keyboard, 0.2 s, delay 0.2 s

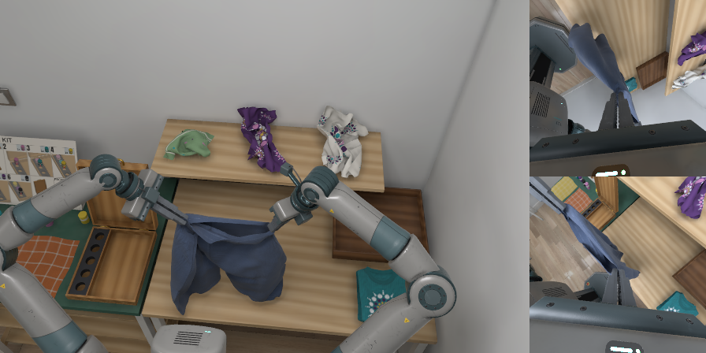R 12 1097 748, -40 90 18, 79 24 56, 4. L -245 1095 774, 59 81 3, 33 -27 90, 5. Base. Camera 1637, -1 76 64, 100 1 0

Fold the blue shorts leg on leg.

R> x4 L> x5
